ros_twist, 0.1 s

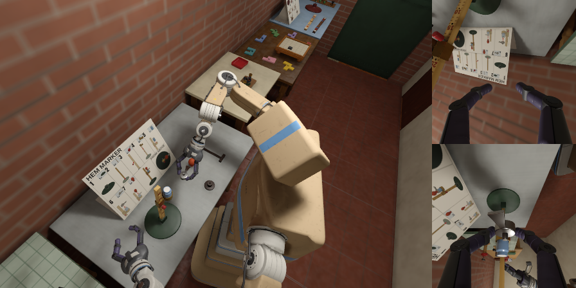R 367 -31 241, 20 56 -80, -93 36 1, 29, tips 0 -21 145, 0 24 146. L 476 277 275, 69 -57 -45, 49 82 -28, 42, tips 0 29 146, 0 -29 146. Base. Camera 203 425 1121, 6 -60 -79, -96 -24 11

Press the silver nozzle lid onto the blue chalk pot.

right_twist: {linear: {x: 0.079, y: 0.148, z: 0.182}, angular: {x: 0.04, y: 0.02, z: -0.47}}
right_gripper: {position: 0.014}
right_thumb: {thumb_x: 0.000, thumb_y: -0.050, thumb_z: 0.030}
right_index: {index_x: 0.000, index_y: 0.070, index_z: 0.050}
left_twist: {linear: {x: 0.000, y: 0.000, z: 0.000}, angular: {x: 0.00, y: 0.00, z: 0.00}}
left_gripper: {position: 0.043}
left_thumb: {thumb_x: 0.000, thumb_y: 0.000, thumb_z: 0.000}
left_index: {index_x: 0.000, index_y: 0.000, index_z: 0.000}
cmd_vel: {linear: {x: 0.000, y: 0.000}, angular: {z: 0.00}}
